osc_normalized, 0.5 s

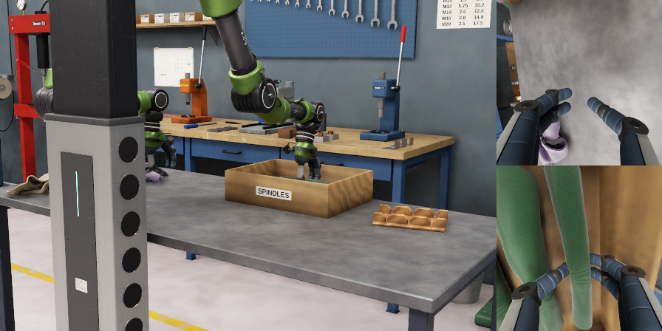R 617 -188 45, 32 0 -95, 95 1 32, 23, tips 0 -20 145, 12 20 147, -12 20 147. L 339 203 91, 50 0 -87, -87 0 -50, 23, tips 0 21 145, 12 -19 147, -12 -19 147. Base. Camera -1129 -1249 458, 79 59 -17, 60 -80 0

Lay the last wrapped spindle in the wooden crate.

[-0.020, 0.002, -0.078, -0.001, 0.276, 0.000, 0.88, 0.000, 0.000, 0.000, 0.000, 0.000, 0.000, 0.000, 0.000, 0.000, 0.000, 0.000, 0.000, 0.000, 0.000, 0.000, 0.62, 0.000, 0.000, 0.000, 0.000, 0.000, 0.000, 0.000, 0.000, 0.000, 0.000, 0.000, 0.000]
